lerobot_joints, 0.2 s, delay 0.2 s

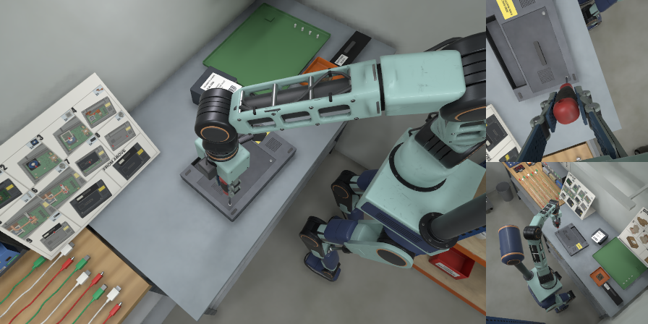R joints -73 29 -37 91 18 67 130, 382 369 191, 0 -1 -100, -99 13 0, 31. Torso joints 354. Base. Camera 177 574 884, 27 -36 -89, -79 -61 0
{"j1.pos": -73.3, "j2.pos": 28.9, "j3.pos": -37.0, "j4.pos": 90.9, "j5.pos": 18.4, "j6.pos": 66.9, "j7.pos": 129.8, "grip.pos": 23, "t1.pos": 354.3, "forward.pos": 0.0, "left.pos": 0.0, "turn_left.pos": 0.0}

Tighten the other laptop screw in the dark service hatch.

{"j1.pos": -67.8, "j2.pos": 26.6, "j3.pos": -28.8, "j4.pos": 90.8, "j5.pos": 13.3, "j6.pos": 66.4, "j7.pos": 97.2, "grip.pos": 16, "t1.pos": 354.4, "forward.pos": 0.0, "left.pos": 0.0, "turn_left.pos": 0.0}
